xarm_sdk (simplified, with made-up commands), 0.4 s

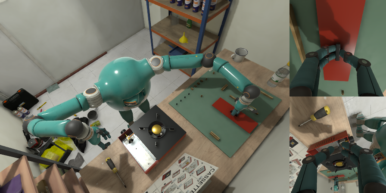R 359 -262 201, 7 26 -96, -98 19 -2, 17, tips 0 -18 145, 12 17 147, -12 16 146. L 570 501 37, 0 0 -100, 16 -99 0, 6, tips 0 12 144, 12 -11 146, -12 -11 146. Base. Camera 719 -118 972, -53 18 -83, 49 86 -13
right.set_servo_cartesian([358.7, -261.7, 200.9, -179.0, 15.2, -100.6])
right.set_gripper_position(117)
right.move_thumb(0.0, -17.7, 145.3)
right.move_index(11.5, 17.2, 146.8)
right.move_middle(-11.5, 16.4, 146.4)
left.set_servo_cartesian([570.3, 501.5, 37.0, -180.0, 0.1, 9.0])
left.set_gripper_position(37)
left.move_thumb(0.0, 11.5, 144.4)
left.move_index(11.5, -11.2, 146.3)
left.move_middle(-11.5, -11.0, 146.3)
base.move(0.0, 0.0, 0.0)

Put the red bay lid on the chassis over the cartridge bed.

right.set_servo_cartesian([358.6, -261.7, 201.1, -179.0, 15.2, -100.6])
right.set_gripper_position(120)
right.move_thumb(0.0, -17.3, 145.0)
right.move_index(11.5, 18.0, 146.7)
right.move_middle(-11.5, 17.3, 146.1)
left.set_servo_cartesian([570.4, 501.4, 48.9, -180.0, 0.0, 9.0])
left.set_gripper_position(0)
left.move_thumb(0.0, -16.2, 127.4)
left.move_index(11.5, 12.3, 134.7)
left.move_middle(-11.5, 11.5, 134.8)
base.move(0.0, 0.2, 0.0)
